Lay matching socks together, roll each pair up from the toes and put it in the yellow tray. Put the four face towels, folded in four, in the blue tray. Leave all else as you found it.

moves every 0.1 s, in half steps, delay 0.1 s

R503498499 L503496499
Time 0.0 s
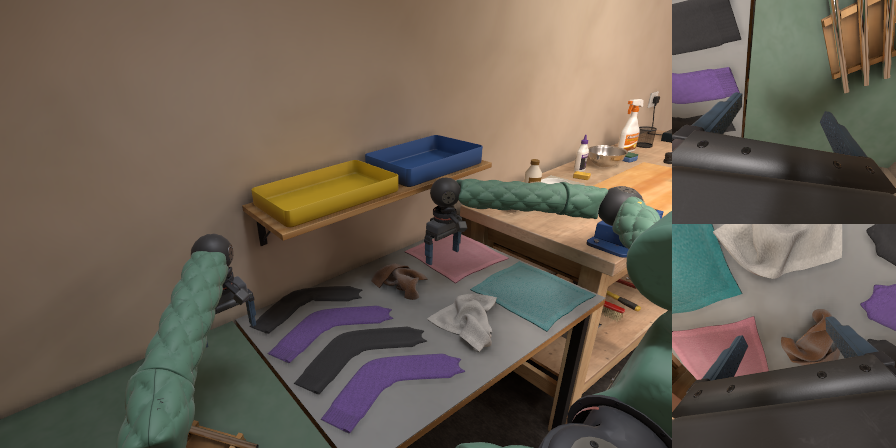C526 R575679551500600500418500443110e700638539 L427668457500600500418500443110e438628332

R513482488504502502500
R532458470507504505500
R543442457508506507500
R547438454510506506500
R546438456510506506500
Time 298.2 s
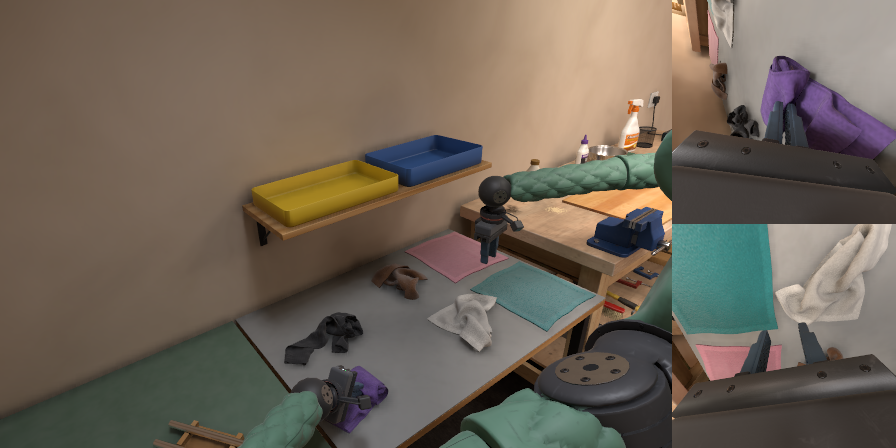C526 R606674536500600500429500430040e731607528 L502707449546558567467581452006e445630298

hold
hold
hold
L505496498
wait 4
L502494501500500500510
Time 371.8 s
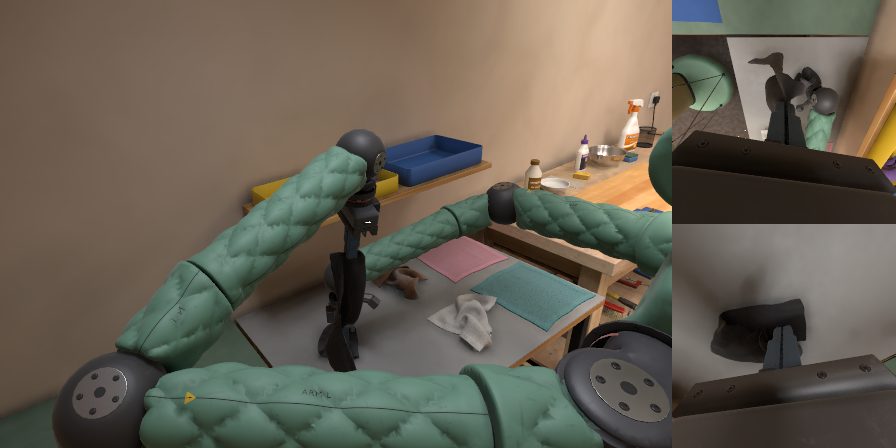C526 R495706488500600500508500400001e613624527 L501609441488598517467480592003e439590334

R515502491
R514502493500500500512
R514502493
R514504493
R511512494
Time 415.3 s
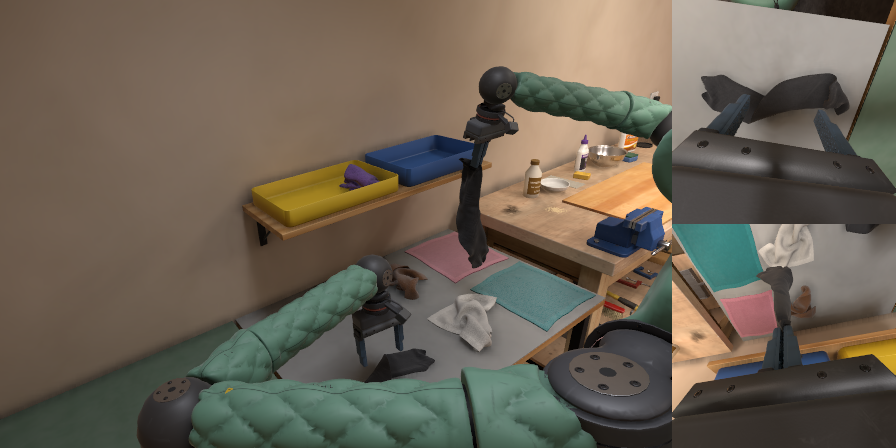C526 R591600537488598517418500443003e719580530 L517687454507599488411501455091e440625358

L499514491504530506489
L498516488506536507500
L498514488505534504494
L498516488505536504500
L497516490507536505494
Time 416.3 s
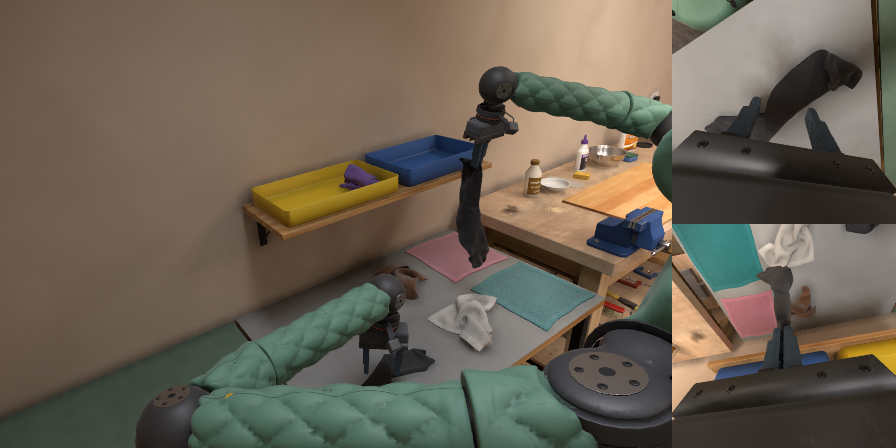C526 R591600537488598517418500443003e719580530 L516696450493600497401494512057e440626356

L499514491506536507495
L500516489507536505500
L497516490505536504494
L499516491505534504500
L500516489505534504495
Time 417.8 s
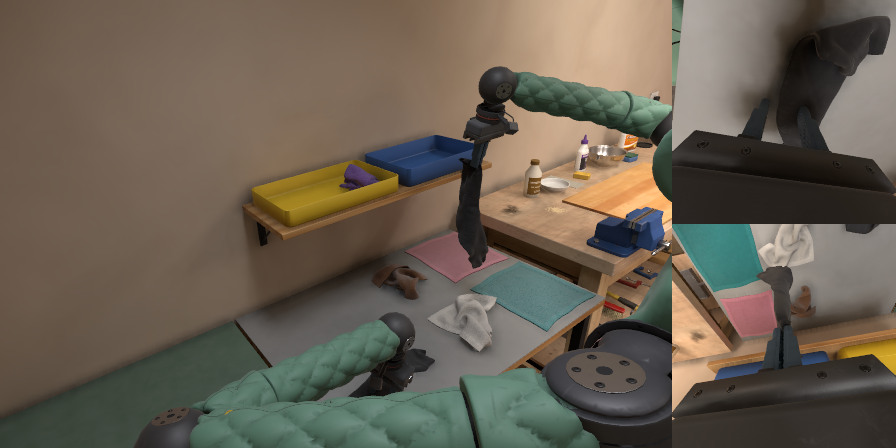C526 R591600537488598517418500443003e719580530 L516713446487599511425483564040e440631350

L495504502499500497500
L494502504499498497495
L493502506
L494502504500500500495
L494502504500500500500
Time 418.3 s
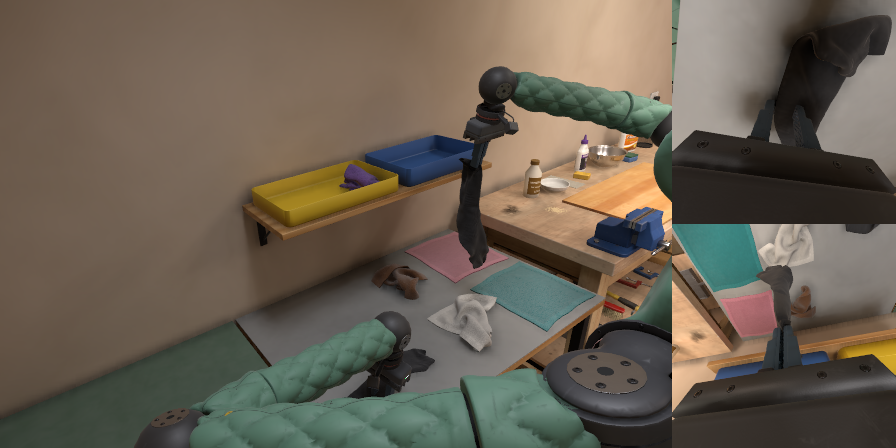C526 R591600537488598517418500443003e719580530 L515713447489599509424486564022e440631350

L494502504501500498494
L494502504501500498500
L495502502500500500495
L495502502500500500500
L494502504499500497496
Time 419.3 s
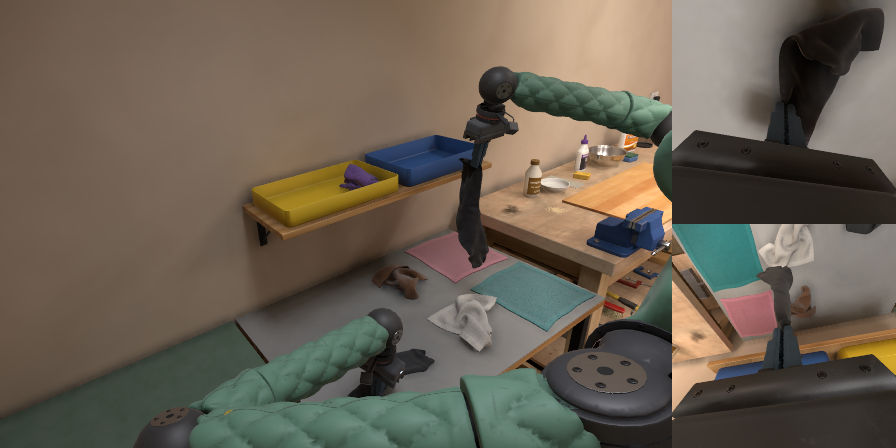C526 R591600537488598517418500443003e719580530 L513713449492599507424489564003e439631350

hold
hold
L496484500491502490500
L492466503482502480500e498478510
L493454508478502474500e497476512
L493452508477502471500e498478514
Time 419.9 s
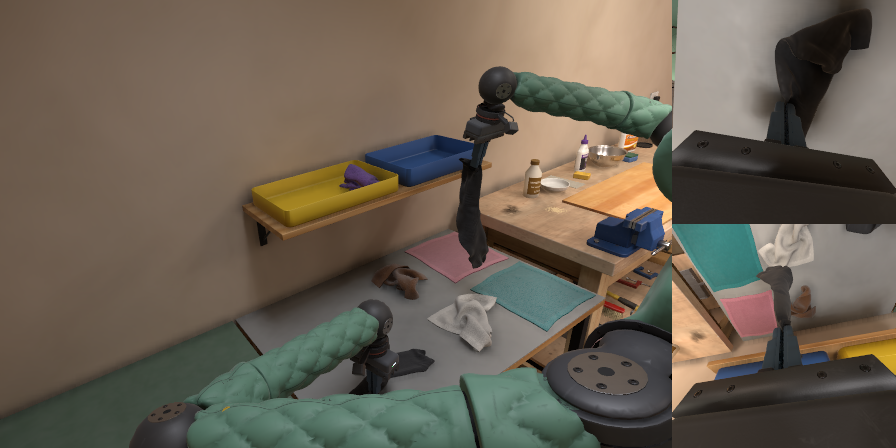C526 R591600537488598517418500443003e719580530 L511709450501600499424502565003e439628350

L487458510476504473500e502490522
L482464517476504473500e503496529
L478470521476504473500
L476472523476504473500
L476482523478504474500
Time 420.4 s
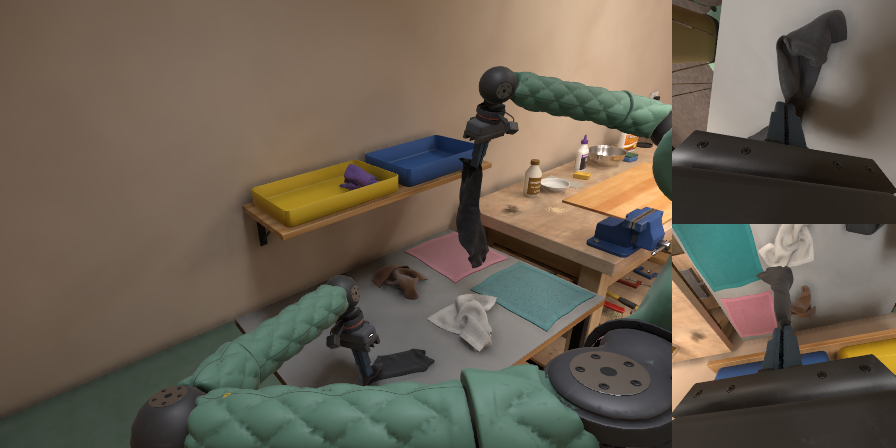C526 R591600537488598517418500443003e719580530 L507700454525594477431534564003e439625354

L476496523477502476500
L475502524477502478500
L472504525477504478500
L471516529477504476500
L471526529479502478500e520532567
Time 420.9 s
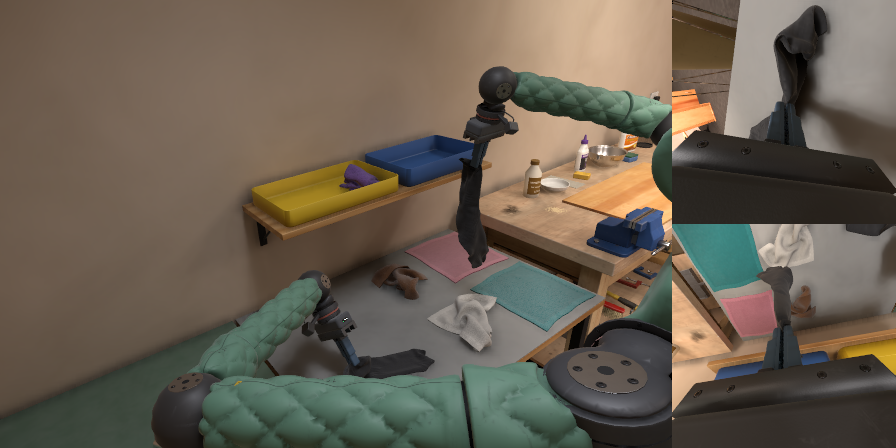C526 R591600537488598517418500443003e719580530 L500700461544579458443561555003e441629364

L476526523483502484500e519526555
L483522515491502490500e516522541
L487520510496502494500
L488518508495500496500
L492510503
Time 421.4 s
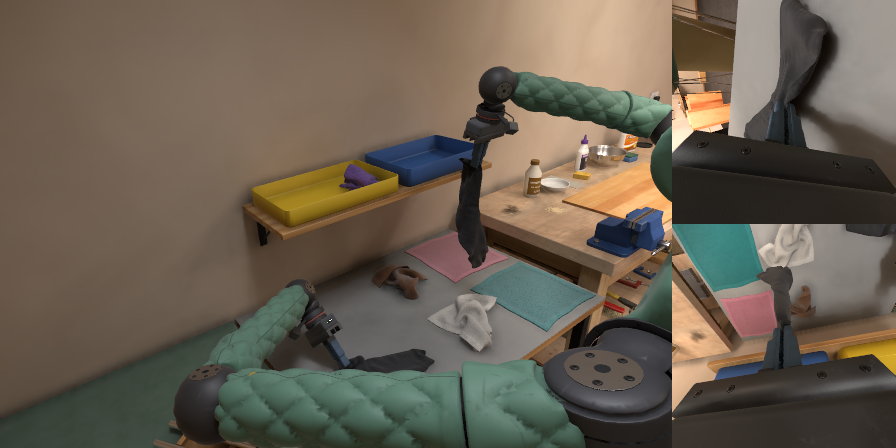C526 R591600537488598517418500443003e719580530 L494707467552568448452573548003e445634374

L497504501
hold
hold
hold
hold
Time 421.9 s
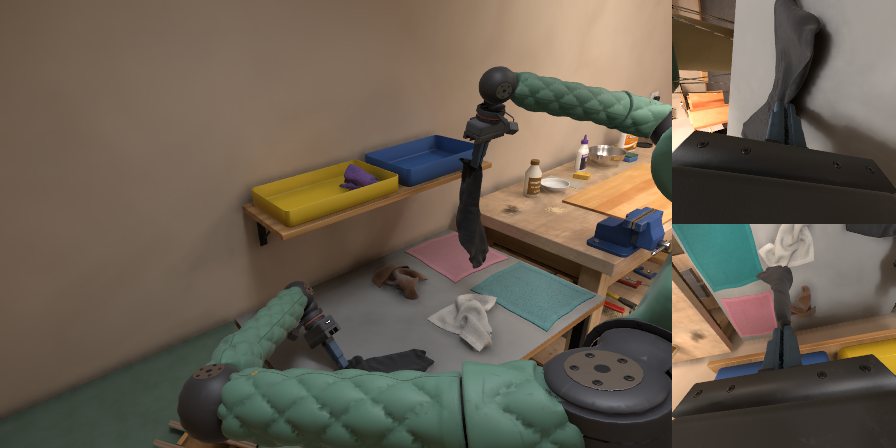C526 R591600537488598517418500443003e719580530 L494708468553567448453574547003e446635376

hold
hold
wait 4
L502496496500500500506
L502496494500500500512
L504496495
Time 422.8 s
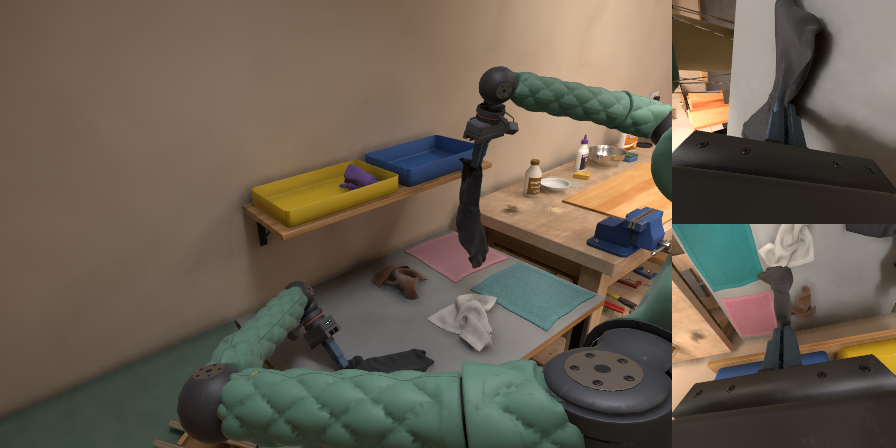C526 R591600537488598517418500443003e719580530 L494708468553567448453574547007e446635376

L504496495500502500507
L504496495
L502496496
L491494507502498501500
L477492519504498502503
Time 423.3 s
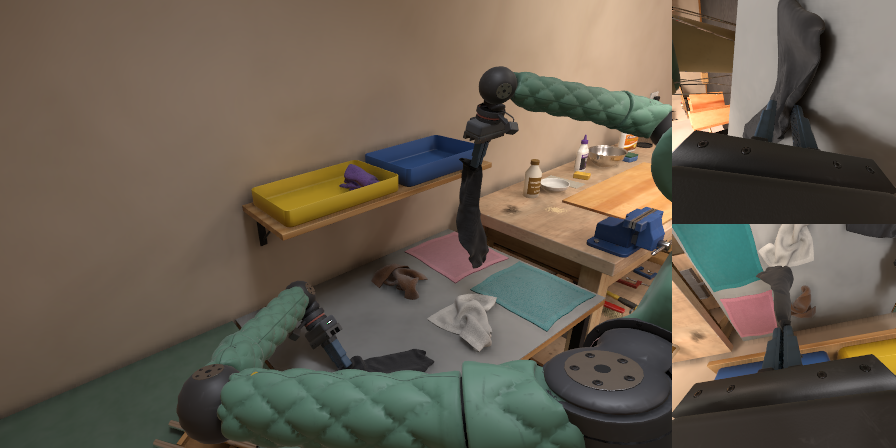C526 R591600537488598517418500443003e719580530 L494707467552567447453574548022e445635375

L472490525505500504500
L476488523506500507504
L490476509512500513500e497478503
L503462493521500522503e487464480
L512452486526500526500e484460465
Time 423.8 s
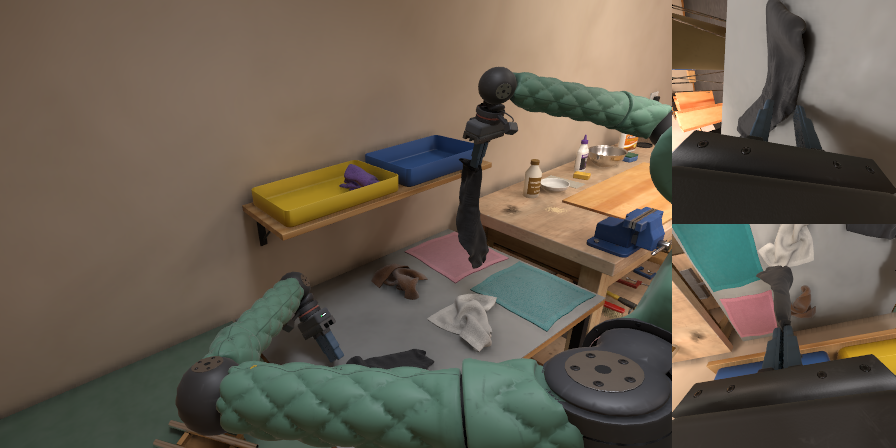C526 R591600537488598517418500443003e719580530 L489704472547575453447567553032e445632377

L515454484528498527500
L527468492521490524500
L537484500513480520500
L546490504511474522500
L544490503511472522503
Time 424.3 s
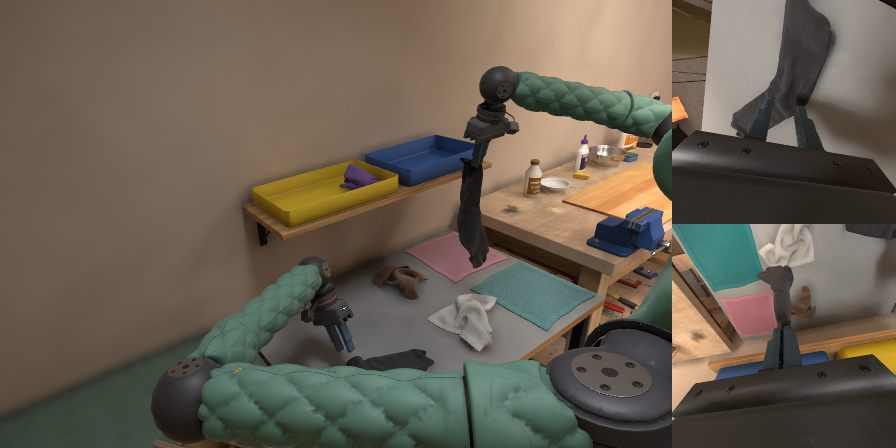C526 R591600537488598517418500443003e719580530 L497696470531591472429542557032e441624367

L545488501511472520500
L545488501511474520500e501488509
L545488501511472522500e502488516
L545490501511472522500e502486520
L542490502511474520500
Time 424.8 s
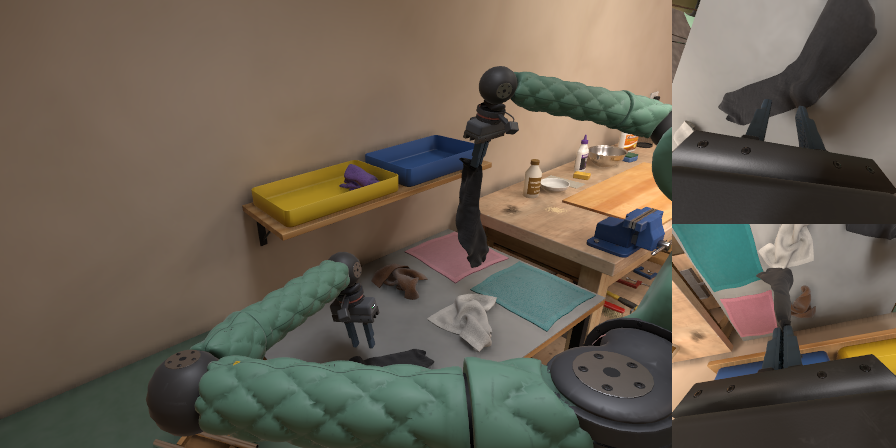C526 R591600536488598517418500443003e719580530 L508694471518598488410521539035e441620367

L542488502511474520500
L543488500511474520500
L545488501511474520500
L546496504507472514500
L545506505502470505500
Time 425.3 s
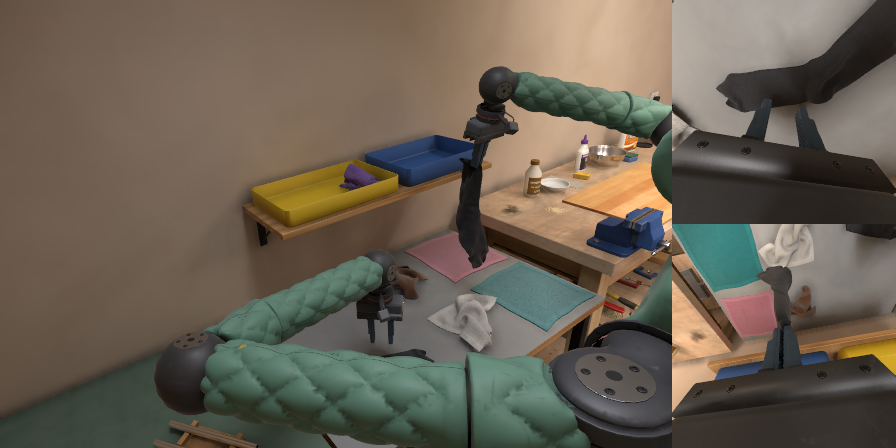C526 R591600537488598517418500443003e719580530 L520691472501600500402501517035e442617373

L545514505500470500500
L545514505500470500500
L545512505500472500500e517516544
L545510507501472498500e518516542
L546512508501470498500e518518542
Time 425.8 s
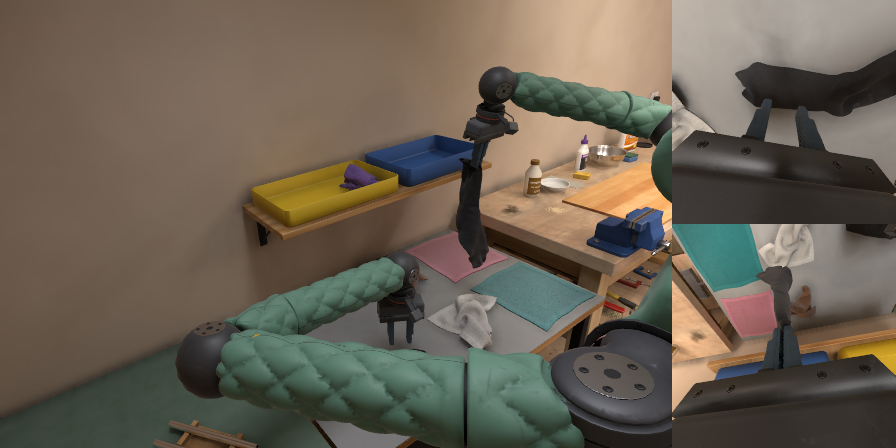C526 R591600537488598517418500443003e719580530 L532695474500600500400500490035e446620383

L543512505500472500500
L527506502500482500500
L509500499
hold
hold
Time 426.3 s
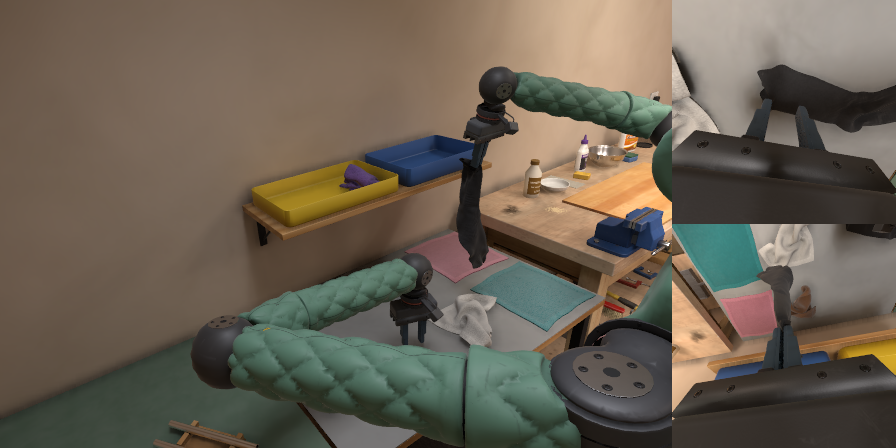C526 R591600537488598517418500443003e719580530 L539698476500600500403500474035e449623390

hold
hold
hold
hold
hold
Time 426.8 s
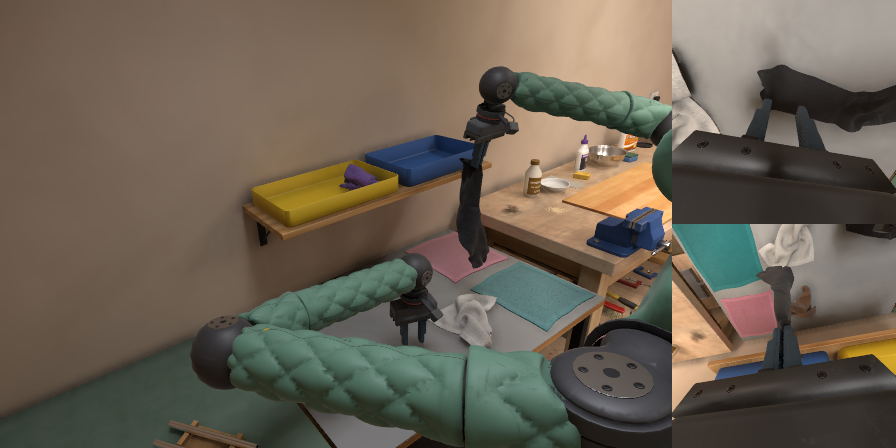C526 R591600537488598517418500443003e719580530 L539697476500600500403500474035e449623390

hold
hold
hold
hold
hold
hold
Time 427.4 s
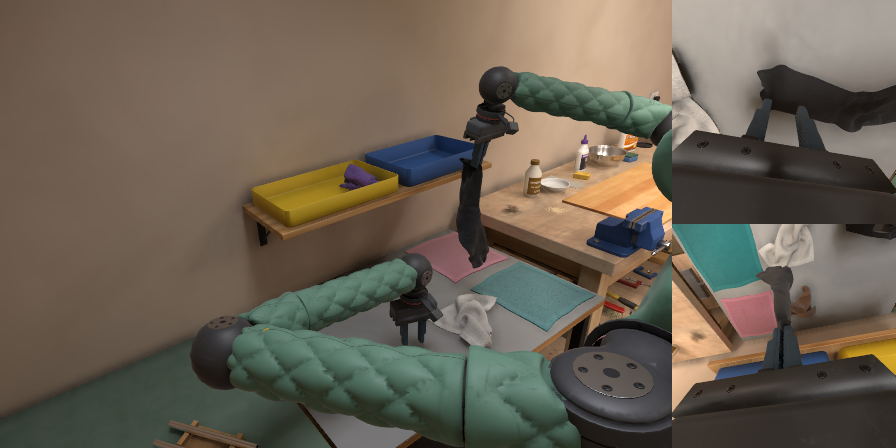C526 R591600537488598517418500443003e719580530 L539697476500600500403500474035e449623390

L501518498
L501540498
L499552497
L499552497
L499550497
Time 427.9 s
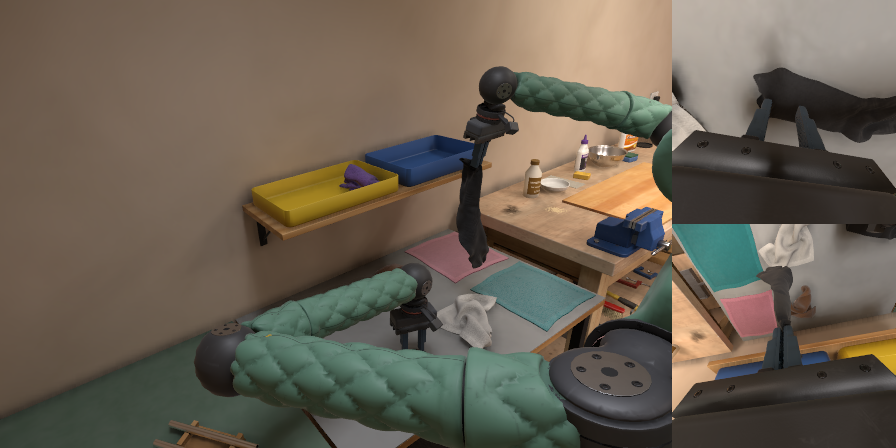C526 R591600537488598517418500443003e719580530 L539706476500600500403500474035e449627390

L501546498e508526507
L501528498
L502508496
hold
L499504497500500500496
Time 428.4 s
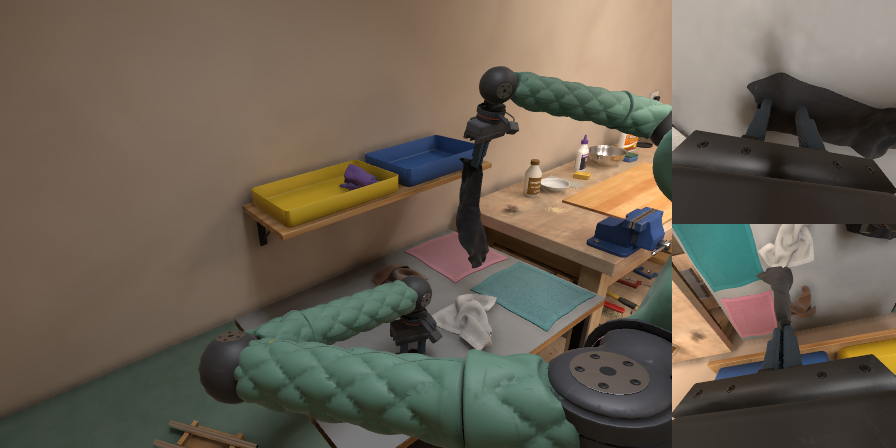C526 R591600537488598517418500443003e719580530 L539713476500600501403500474035e450631391

hold
hold
hold
L500504496500500500494
hold
L502504496500500500495
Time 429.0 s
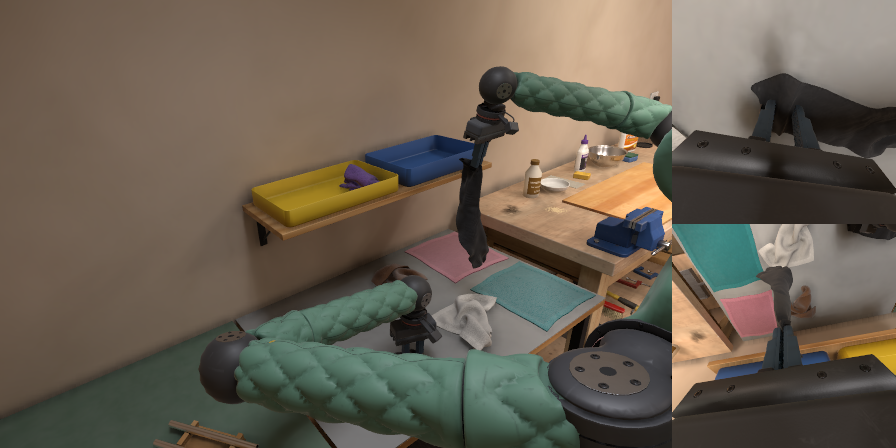C526 R591600537488598517418500443003e719580530 L539713476500600500403500474026e450631391

hold
L499504497500500500495
hold
L500504496500500500494
hold
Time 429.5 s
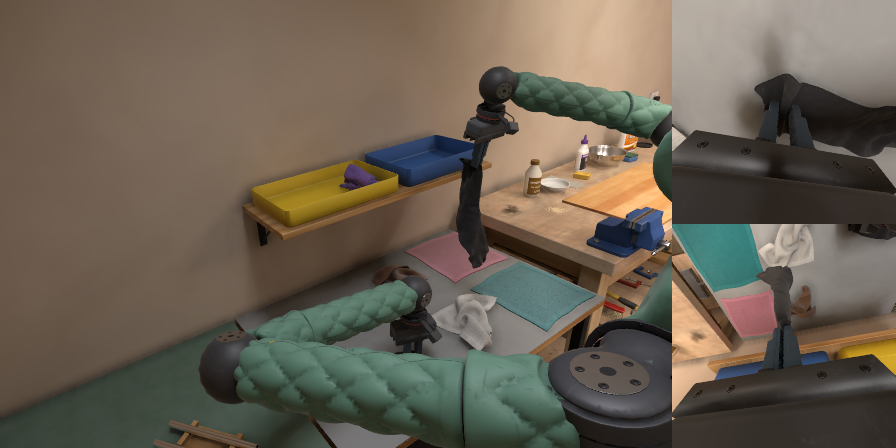C526 R591600537488598517418500443003e719580530 L539713476500600500403500474016e450631391

L499504497500500500497
hold
L500504496500500500495
hold
hold
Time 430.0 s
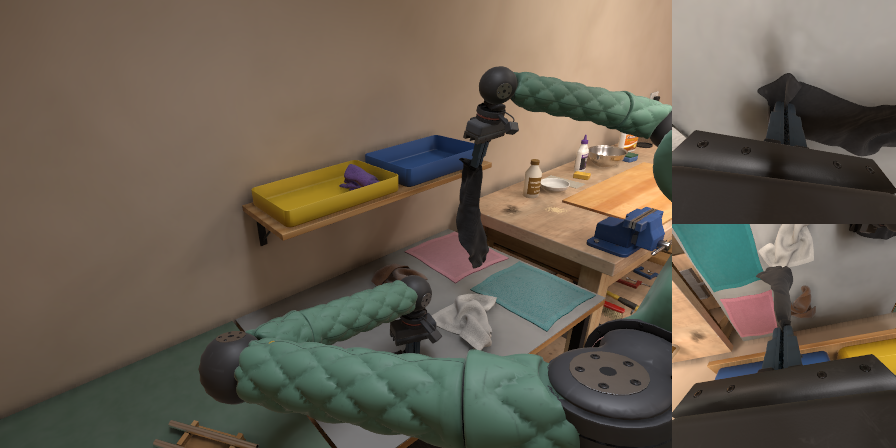C526 R591600537488598517418500443003e719580530 L539713476500600501403500474004e450631391

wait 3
L509490499
L518480499
L526482500500502500500
L530488499500506500500
L533494498500506500500
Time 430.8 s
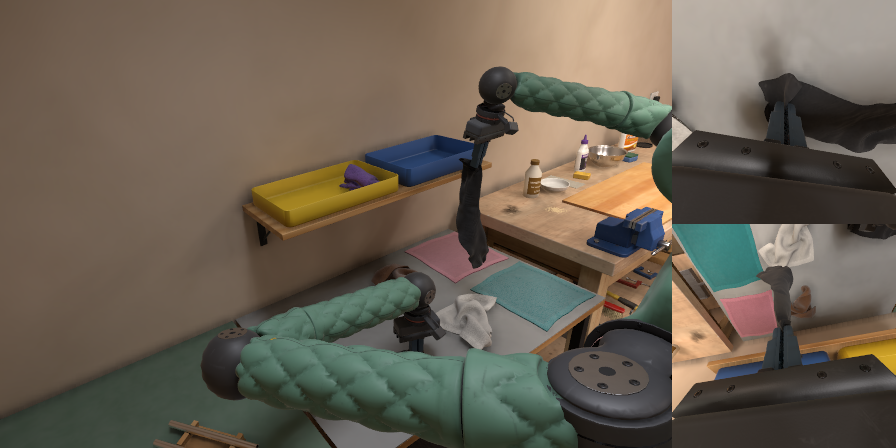C526 R591600537488598517418500443003e719580530 L542711476500600500403500475004e451631393

L533496498500506500500
L532498500500506500500
L534498501500506500500e516504530
L532498500500506500500e515504528
L532498500500506500500e515504528
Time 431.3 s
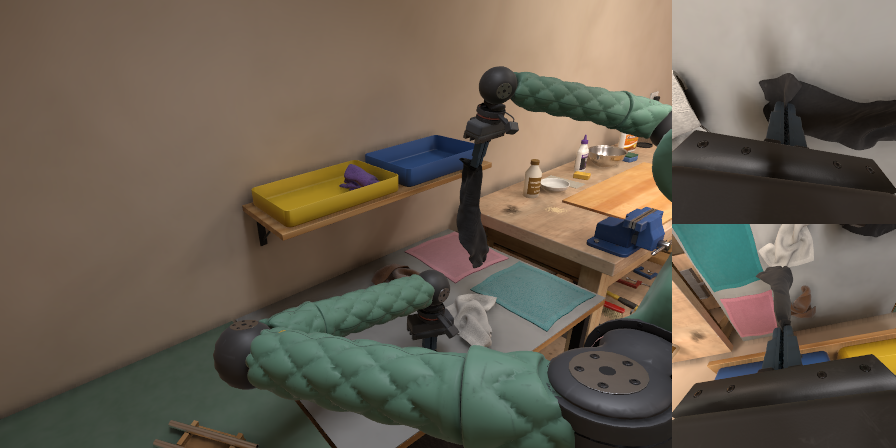C526 R591600537488598517418500443003e719580530 L551711477500600500402500480004e455632400

L533498498500506500500
L533498498500506500500
L532496500500508500500
L529498499
L520498499503504499500
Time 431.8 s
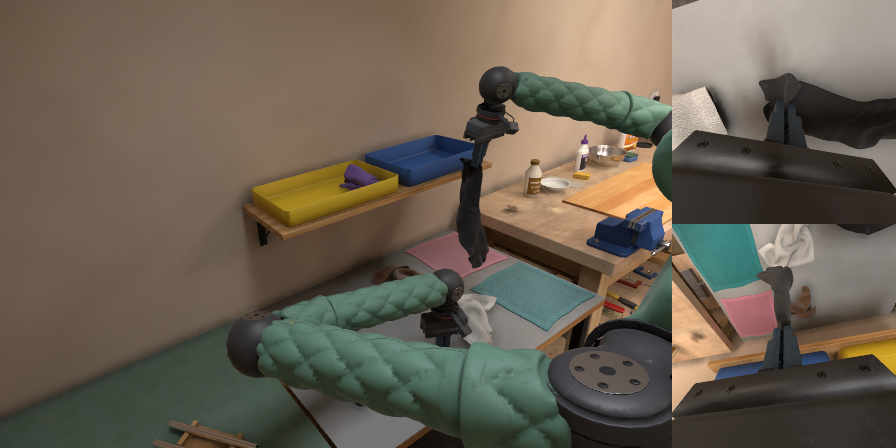C526 R591600537488598517418500443003e719580530 L560711477500600500401500486004e459633406

hold
hold
hold
hold
L499506497
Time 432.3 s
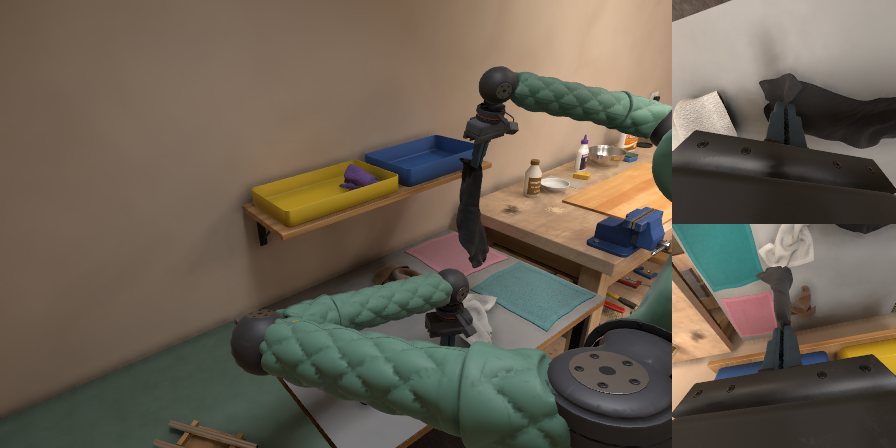C526 R591600537488598517418500443003e719580530 L562711477500600501401501488004e460633408

L501512498500500500510
L505510498500500500507
L507502499500500500516
L509498499
L511498500500500500518
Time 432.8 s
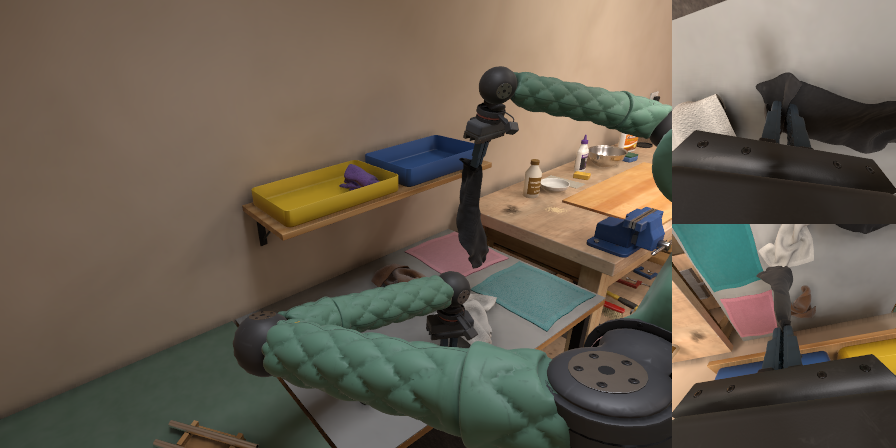C526 R591600537488598517418500443003e719580530 L563713478500600501401500488011e460635408

L512498498
L510498497500500500510
L510498497
L511494500
L507472499
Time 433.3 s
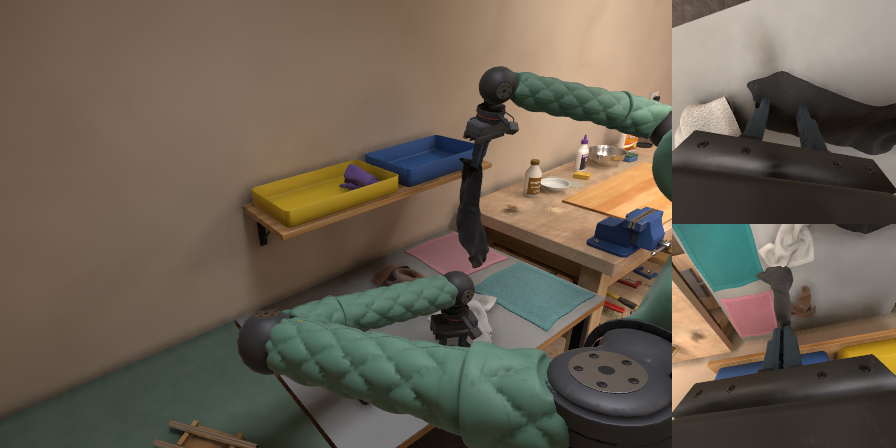C526 R591600537488598517418500443003e719580530 L566713478500600500401500488039e462635410

L503448499e499468508
L499436497e496462505
L494440493500498500503
L464460481500492500500
L433484468500484500500
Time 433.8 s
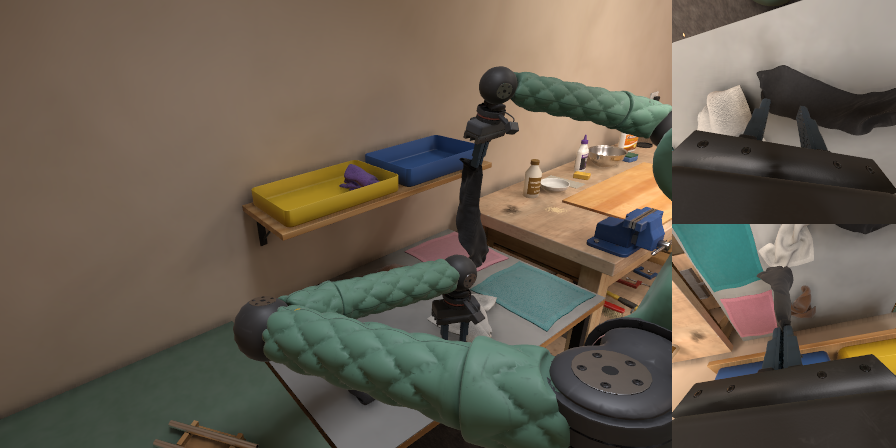C526 R591600537488598517418500443003e719580530 L566700477500600501401500487039e461628411

L415494459500480500500
L413494458500480500500e455494415
L414494461500480500500e460490417
L414494461500480500500e464492414
L415496459500480500500e468492414
